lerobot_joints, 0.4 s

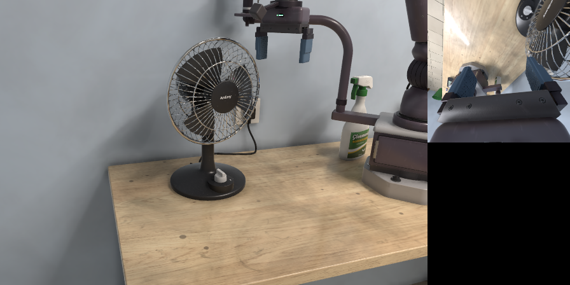R joints 48 16 -3 89 4 75 -46, 265 -308 367, 4 2 -100, -11 -99 -3, 94. Camera 1136 -37 496, -83 -42 -36, -46 89 2
{"j1.pos": 47.8, "j2.pos": 15.8, "j3.pos": -3.3, "j4.pos": 88.5, "j5.pos": 3.6, "j6.pos": 75.4, "j7.pos": -45.7, "grip.pos": 100}

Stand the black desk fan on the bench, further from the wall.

{"j1.pos": 33.8, "j2.pos": 29.1, "j3.pos": -16.7, "j4.pos": 93.5, "j5.pos": 16.2, "j6.pos": 56.6, "j7.pos": -28.9, "grip.pos": 100}
